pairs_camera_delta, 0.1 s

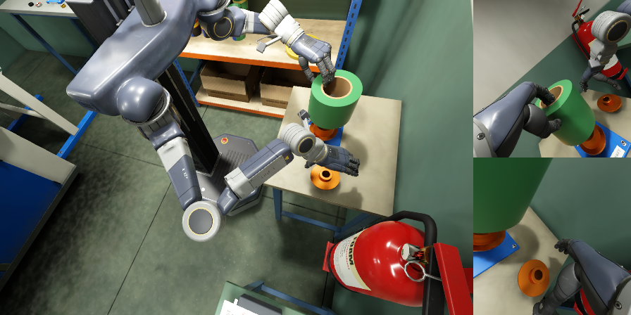R 299 27 735, 17 44 88, 98 -5 -17, 96, tips 16 -21 118, 21 115 118, 4 116 120, -12 116 116, -28 113 96. L 255 -235 699, 47 66 59, -53 -32 78, 29, tips 15 -26 124, 24 -69 126, 7 -69 127, -10 -43 56, -22 -42 50. Base. Camera 835, -17 -44 -88

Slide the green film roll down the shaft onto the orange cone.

R: position x=+0 y=+0 z=+0 rotation rx=+0.0 ry=+0.0 rz=+0.1 thumb thumb_x=-1 thumb_y=-1 thumb_z=+0 index index_x=+0 index_y=+0 index_z=+0 middle middle_x=+0 middle_y=+0 middle_z=+0 ring ring_x=+0 ring_y=+0 ring_z=+0 little little_x=-1 little_y=+1 little_z=-1 | L: position x=+6 y=+19 z=+38 rotation rx=-0.9 ry=+1.0 rz=-0.2 grip=-15 thumb thumb_x=+4 thumb_y=-32 thumb_z=-12 index index_x=-1 index_y=+17 index_z=-5 middle middle_x=-2 middle_y=+18 middle_z=-8 ring ring_x=+0 ring_y=+0 ring_z=+0 little little_x=+0 little_y=+0 little_z=+0 | base forward=+0 left=+0 turn_left=+0.0
